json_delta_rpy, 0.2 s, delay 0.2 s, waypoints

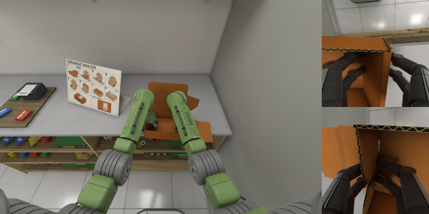R 571 -140 873, 2 -26 -97, 1 97 -25, 0, tips 19 -6 147, 18 8 144, -18 4 143, -18 -10 145. L 561 74 887, 0 -1 -100, 10 99 -1, 41, tips 18 27 146, 18 -29 147, -18 -28 147, -18 28 147. Base. Head 0 48. Camera 112 0 1576, 67 0 -75, 0 -100 0

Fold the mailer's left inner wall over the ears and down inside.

{"right": {"position": {"x": -0.7, "y": 0.7, "z": -2.7}, "rotation": {"roll": -0.1, "pitch": 0.3, "yaw": 0.1}, "thumb": {"thumb_x": -0.2, "thumb_y": 11.0, "thumb_z": -5.3}, "index": {"index_x": 0.0, "index_y": -9.4, "index_z": -3.7}, "middle": {"middle_x": 0.0, "middle_y": -14.8, "middle_z": -7.5}, "ring": {"ring_x": 0.0, "ring_y": 18.3, "ring_z": -9.4}}, "left": {"position": {"x": 2.0, "y": 2.0, "z": -6.0}, "rotation": {"roll": -0.2, "pitch": 0.2, "yaw": 0.1}, "grip": 0.27, "thumb": {"thumb_x": 0.0, "thumb_y": -6.0, "thumb_z": 0.0}, "index": {"index_x": 0.0, "index_y": 0.1, "index_z": 0.1}, "middle": {"middle_x": 0.0, "middle_y": -0.8, "middle_z": -0.1}, "ring": {"ring_x": 0.0, "ring_y": -7.3, "ring_z": 0.0}}, "base": {"forward": -0.1, "left": 0.0, "turn_left": 0.0}, "head": {"pan": -0.2, "tilt": 0.0}}
